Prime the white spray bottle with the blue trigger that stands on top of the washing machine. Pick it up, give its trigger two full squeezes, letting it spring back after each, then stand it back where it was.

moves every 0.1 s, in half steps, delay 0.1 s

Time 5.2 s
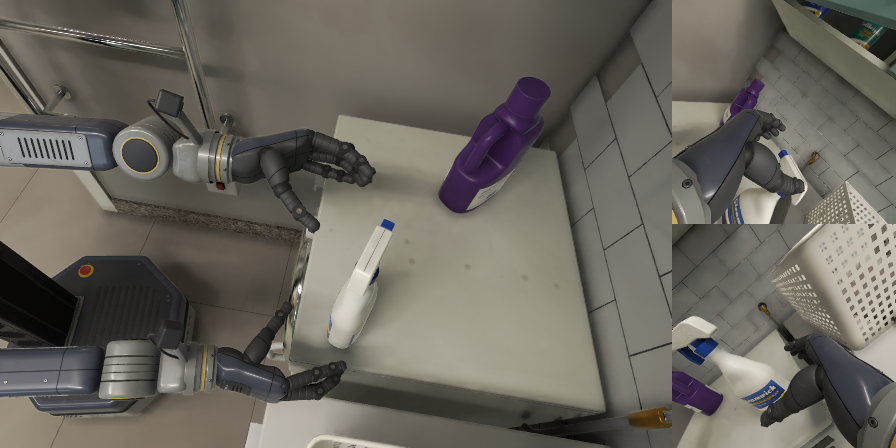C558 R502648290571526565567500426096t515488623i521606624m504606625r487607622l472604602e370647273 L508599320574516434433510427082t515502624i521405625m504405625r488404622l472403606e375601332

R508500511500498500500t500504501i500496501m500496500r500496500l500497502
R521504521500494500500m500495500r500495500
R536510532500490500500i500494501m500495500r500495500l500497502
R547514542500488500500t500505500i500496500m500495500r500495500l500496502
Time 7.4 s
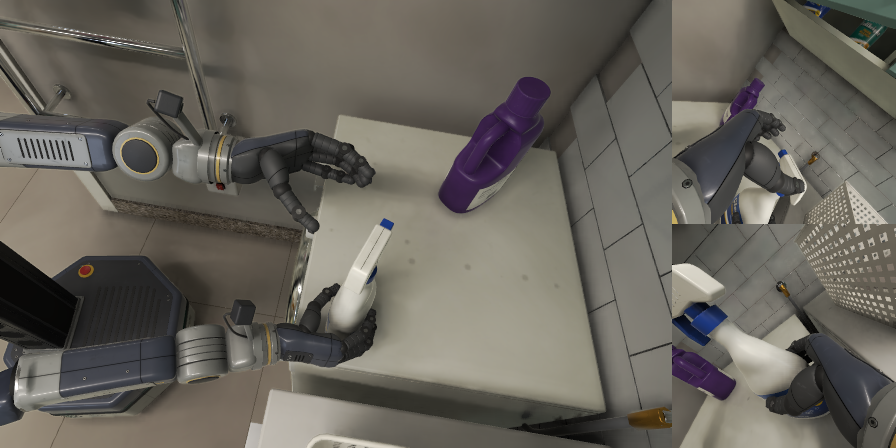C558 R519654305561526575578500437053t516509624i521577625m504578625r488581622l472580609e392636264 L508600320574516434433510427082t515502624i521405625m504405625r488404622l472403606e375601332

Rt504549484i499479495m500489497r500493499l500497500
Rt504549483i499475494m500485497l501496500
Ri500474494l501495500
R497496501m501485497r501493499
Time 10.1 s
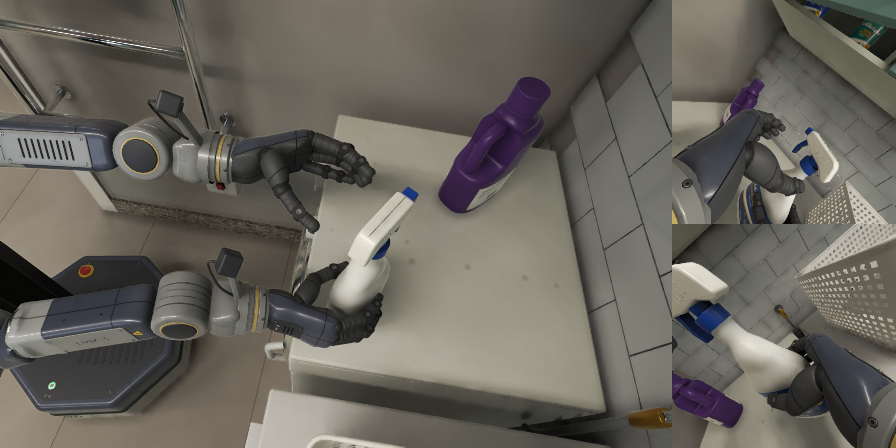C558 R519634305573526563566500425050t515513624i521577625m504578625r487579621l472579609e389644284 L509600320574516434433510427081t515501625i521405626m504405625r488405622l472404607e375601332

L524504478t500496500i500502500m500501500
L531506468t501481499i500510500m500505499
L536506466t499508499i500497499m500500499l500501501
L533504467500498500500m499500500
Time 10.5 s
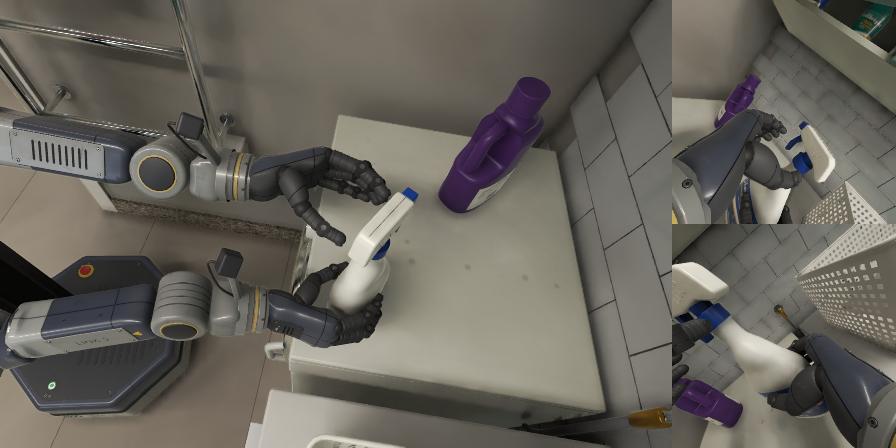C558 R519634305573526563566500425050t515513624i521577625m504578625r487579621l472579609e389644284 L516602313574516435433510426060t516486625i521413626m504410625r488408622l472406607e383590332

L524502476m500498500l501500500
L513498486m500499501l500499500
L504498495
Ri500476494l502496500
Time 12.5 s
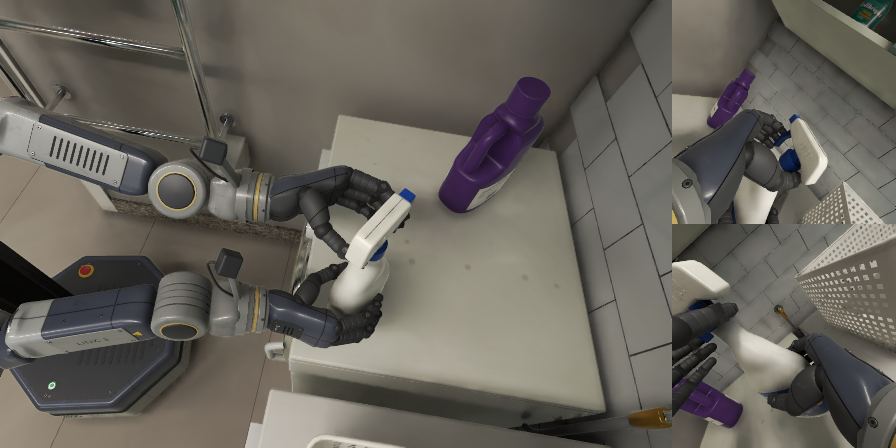C558 R519634305573526563566500425050t515513624i521577625m504578625r487579621l472579609e389644284 L520602309575516436434510425059t515492625i521417626m504420626r488426622l473425609e389584333

L494498499t504450485i499526495m500511496
Lt503456486i500526495m501512497
Lt502458484i500534492m501515497r500506500l500505500
L496496505i500536491r500508500l500507500
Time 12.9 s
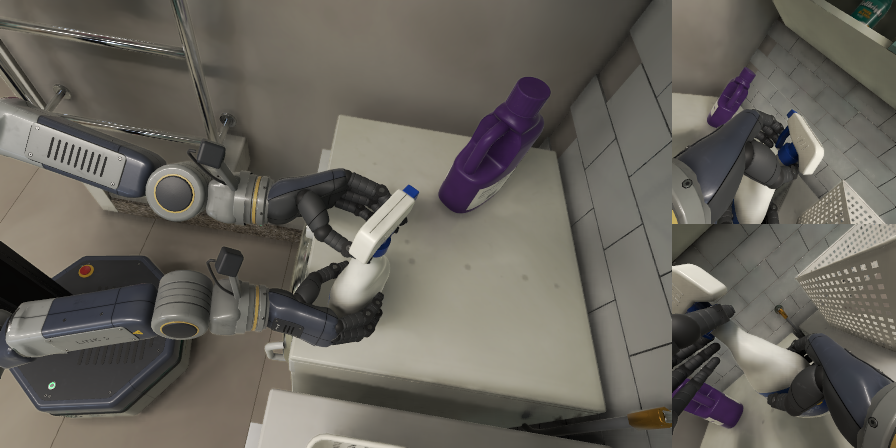C558 R519633305573526563566500424050t515512624i521577625m504578625r487579621l473579609e389644284 L520603308575516436434510425044t517480624i520418625m504425624r488424622l472422609e389583333

Li500535491
R496496500 Lt501458483
hold
Lt500466489i500525495m500509498
L497494505t500488498i500509499m500503499
Lt500501500i500499500m500499500r500499500l500499500
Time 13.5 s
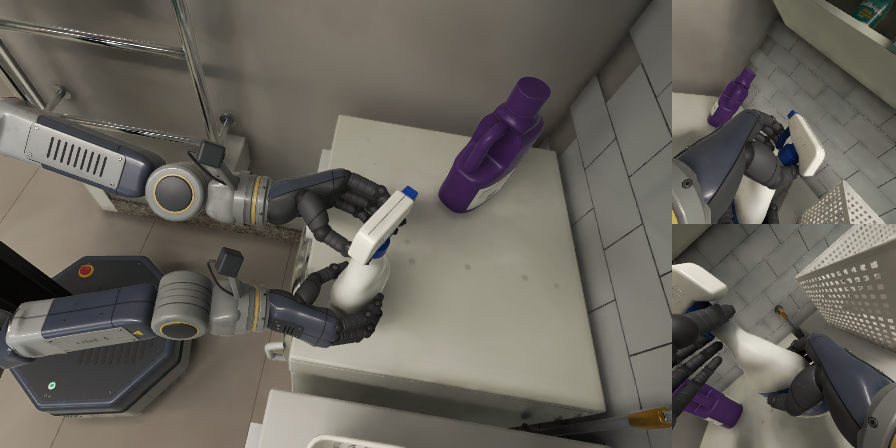C558 R519634305573526563566499424050t515512624i521577625m504578625r487579621l473579609e389644284 L520603308575516436434510425044t517481625i520419625m504426625r488430622l472428609e389583333

L498494508t500502500i500498500m500498500r500497500l500497500
Lt501499500i500497500m501499500r500496500l500496500
L498498504t501497499i500497500m501500499r500495500l500495500
Rt503550482l500496501 Lt500506499i500489500m501493499r500485500l500485500
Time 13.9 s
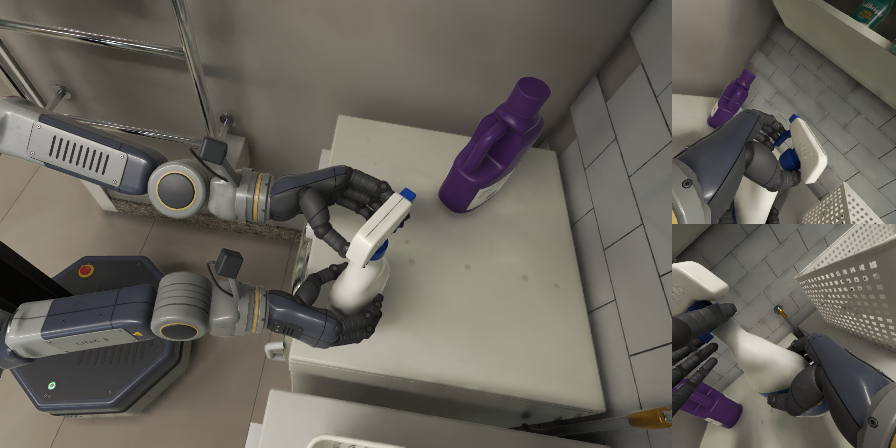C558 R519634305573526563566500424050t515512624i521577625m504578625r487579621l473579609e389644284 L520602309575516436434510425059t516490625i520415626m504419626r488427622l472425609e389584334

L496496505t499508499i500487499m501491499r500485500l501487500
L496496505i501493500m500491500r500488500l501492499
Rl501497500 Lt499502500i501502500m500497500l500497499
R496492503500500500500 Lt499499500i501506500m500501500
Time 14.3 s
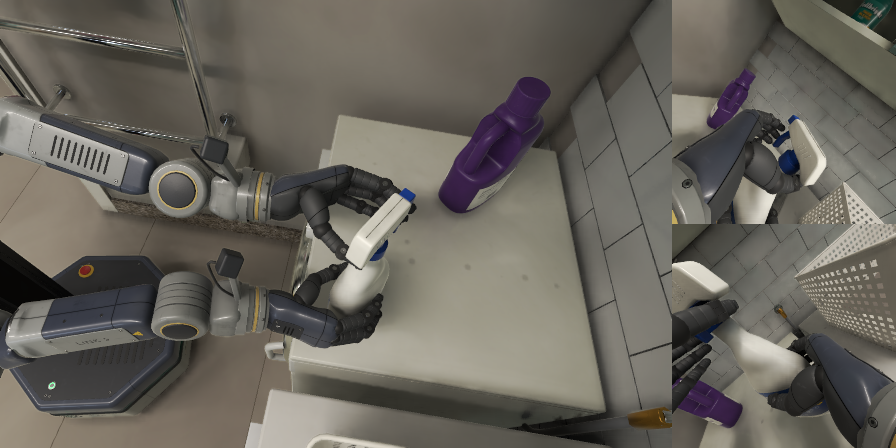C558 R519634305573526563566500425050t515512624i521577625m504578625r487579622l472579609e389644284 L521602309575516436434510425076t516498624i521404625m504409625r488412622l473411609e389584334

Li500506500m500502500
Lt500498500i500504500
Lt500494500i500504500m500504500r500504500l500505501
L494498504t500486500i500511500m500512500r500511500l500513501
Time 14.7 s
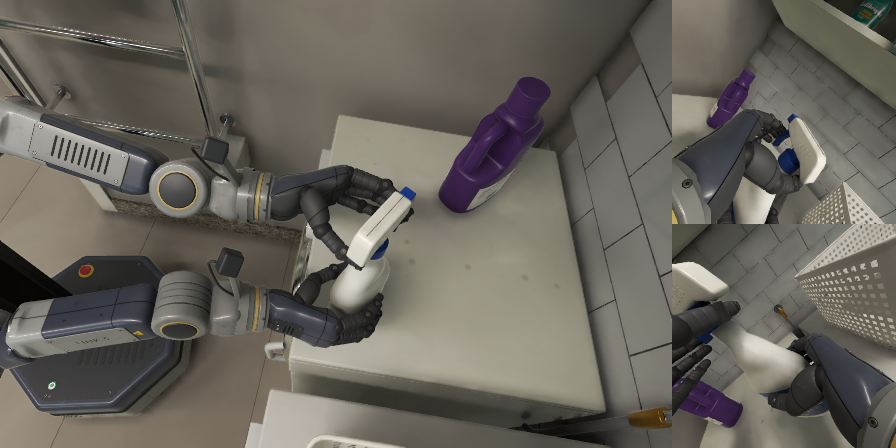C558 R519634305573526563566500425050t514513624i521577625m504578625r487579622l472579609e389644284 L521602309575516436434510426069t515495624i521411625m504412625r488412622l472410609e389584334

L492500503t500486500i500512500m500512500r500511500l500512500
Lt500498500i500508500m500512500r500512500l500510499
L493500501t501483499i499507500m500502500r500501500l500498499
Lt503463492i499515498m500505498
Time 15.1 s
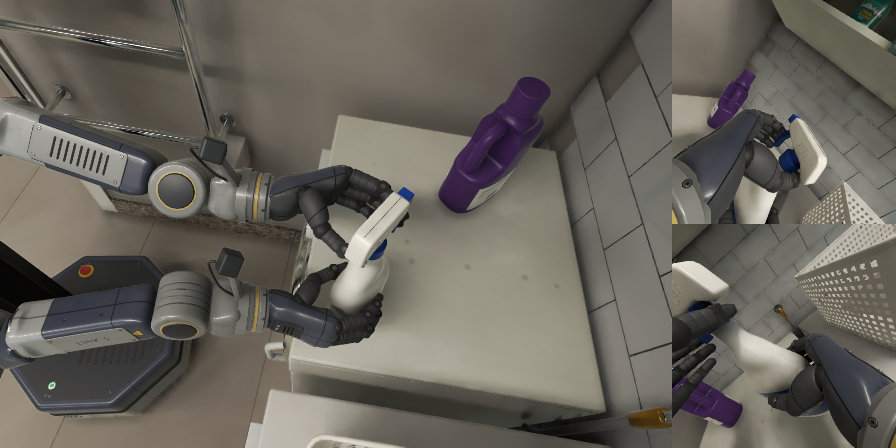C558 R519634305573526563566500424050t514513624i521577625m504578625r487580622l472580609e389644284 L520602309575516436434510425058t515491624i521418626m504420626r488425622l472423609e389584333

L494498499t505449484i499523496m500509497
Lt503455485i499526495m500511497
L494496504t502459484i500534492m500514497r500505500l500505500
Li500535492m500514497
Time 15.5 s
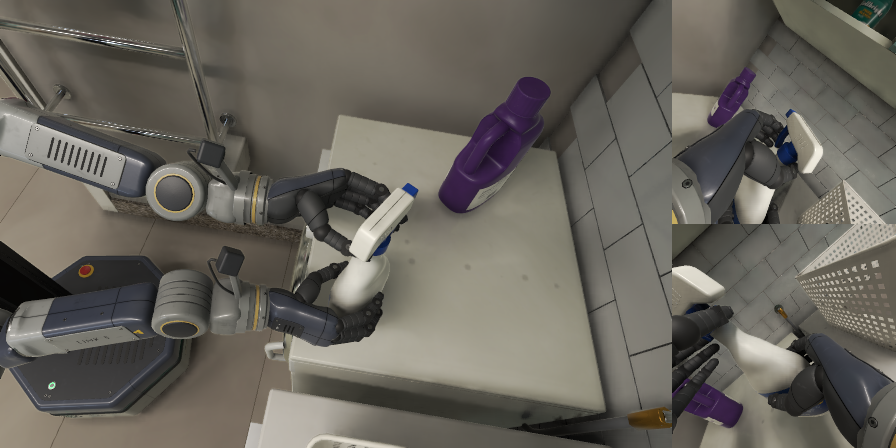C558 R519634305573526563565500424050t514512624i521577625m504578625r487580621l473580609e389644284 L520603308575516436434510425044t517479624i520416625m504423624r488422622l472420609e388584333

L496496503t501460484
L496496503
hold
R496494500
Rt505550482l500496500
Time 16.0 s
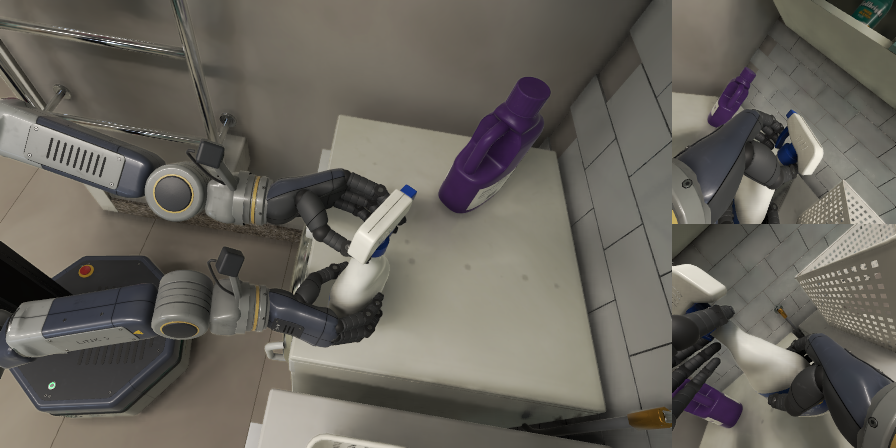C558 R519634305573526563566500424050t514512624i521577625m504578625r487580621l472580609e389644284 L519603308575516436434510425044t517480624i520417625m503424625r488426622l472424609e388584333

Lt500467489i500525495m501508498
L497496505t500488498i500509500m500503500
Lt500501500i500499500m500499500r500499500l500499500
L497496507t500502500i500498500m500498500r500497500l500497500
L497496505t500500499i500497500m500499499r500496500l500496500
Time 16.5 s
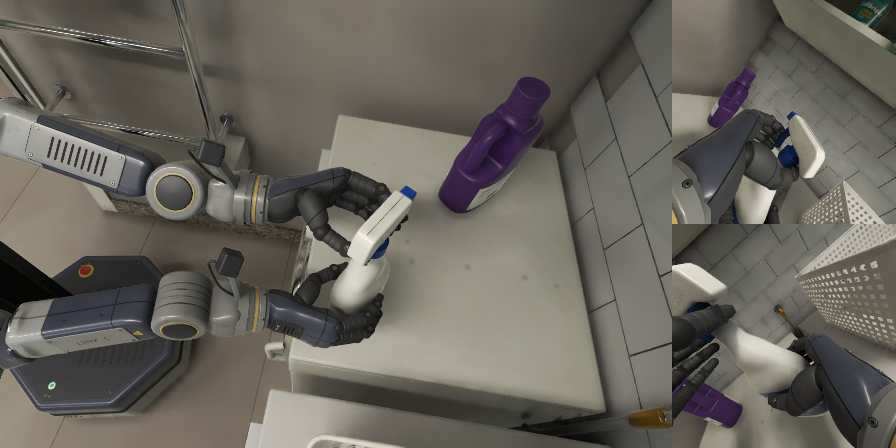C558 R519634305573526563566500424050t514512624i521577625m504578625r487580621l472580609e389644284 L520602309575516436434510425057t516488625i520414626m503418626r488425622l472423609e388584333

L498498504t501498499i500497500m500501499r500495500l500495500
L496498505t500509500i500489500m501493500r500487500l501490500
L489498510t499516500i500487500m501485500r500483500l500484498
L482496516t498517499m501485499
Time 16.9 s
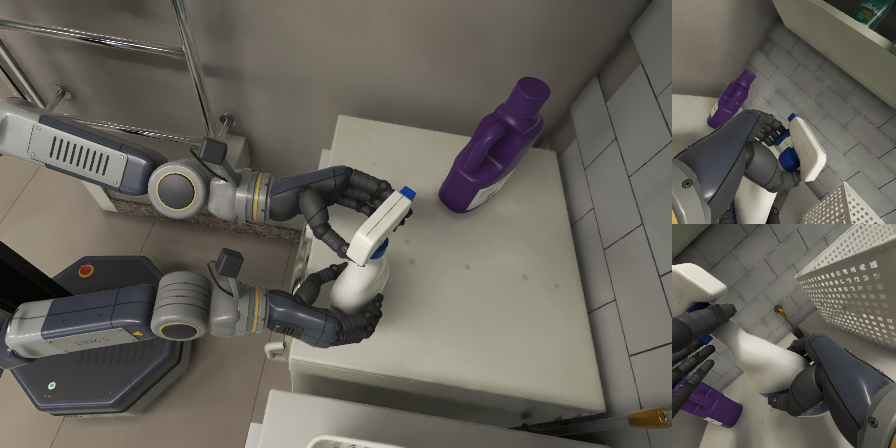C558 R519634305573526563566500424050t514512624i521577625m504578625r487579621l472579609e389644284 L520602309575516436434510425075t516496625i520403626m504410625r487412622l472411609e388585333

L468492527t499507500i500498500m500495500
R496496503t506550482l500495500 L455488539500500500500t500499500i500504500
R496504503500496500500 L445488547i501506500
R496516503500492500500 L440486552t500497500m500502500
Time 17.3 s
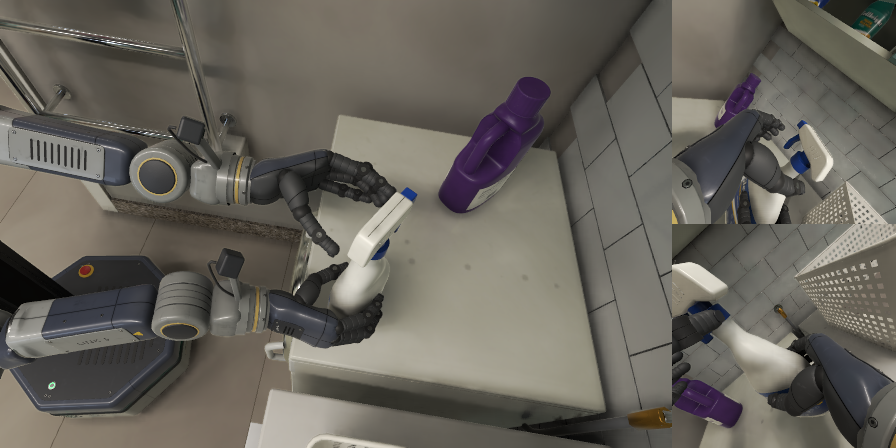C558 R519635305572526564567500425050t516512624i521577625m504578625r487579621l472578609e389644283 L511601317575516436434510426083t515502624i521404626m504405625r487406622l472404607e377594330

R500532500500486500500 L440484553
R500546500500480500500 L440484552
R501548498498480499500 L449486542e466554515
R498544499497482501500 L458488533e477542516
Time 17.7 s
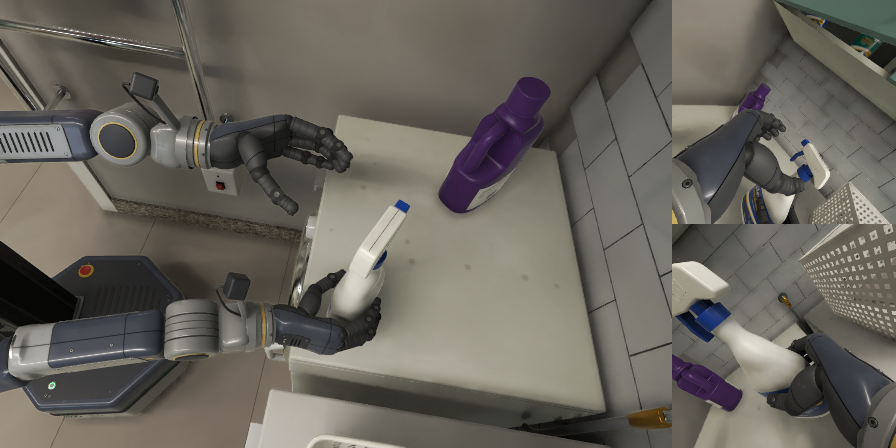C558 R519645306563526573576500435050t516512624i521577625m504578625r487579621l472578609e390640272 L499598327575516436434510426080t515501624i521406626m504406625r487406622l472404607e367608332

R498534504500484500500 L467492529e483528512
R497526501500488500500 L476494522e492516507
R497520492 L485496513e496510505
R496514494 L492496507e501504503
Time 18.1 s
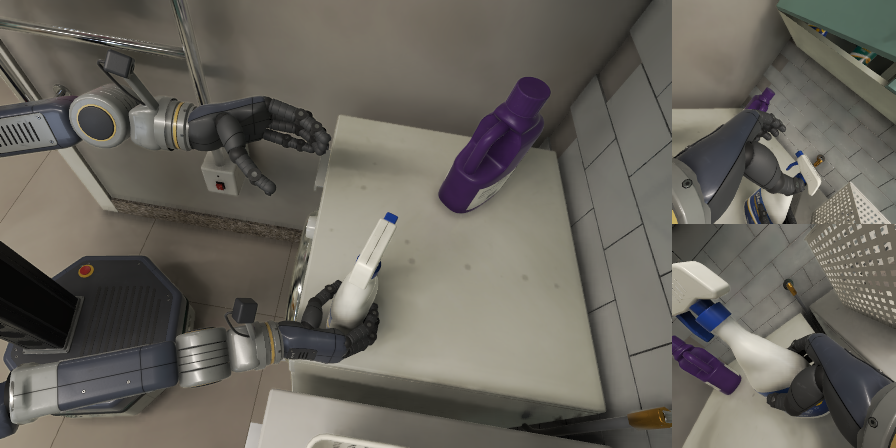C558 R519653305556527578581500442050t516512624i521577625m504578625r487579621l472578609e396629257 L494597331575516436434510426080t515501624i521406626m504406625r487406622l472404607e363612334

R496504503 Le504500500
hold
R496496505t503550482l501495500
L496498503
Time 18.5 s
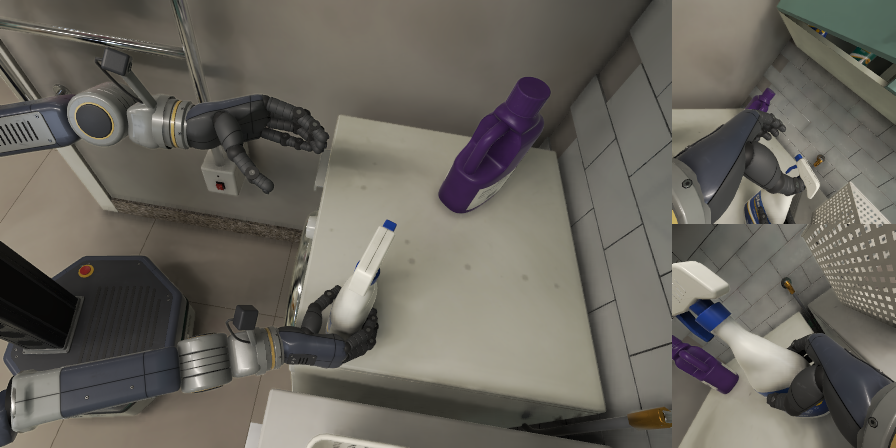C558 R519654305556527578581500442050t516512624i521577625m504578625r487579621l472578609e396628256 L494597331575516436434510426080t515501624i521406626m504406625r487406622l472404607e363613334

hold
R496498503t501527495i500488498m501493499r500497500l501498500
Rt500501500i500499500m500499500r500500501l499500500
R497500501t500499500i500502500m500502500r500502500l500502500
Rt500498500i500503500m500503500r500503500l500503500
R496498500499500502500t501498500i500504500m500504500r500504499l500504500
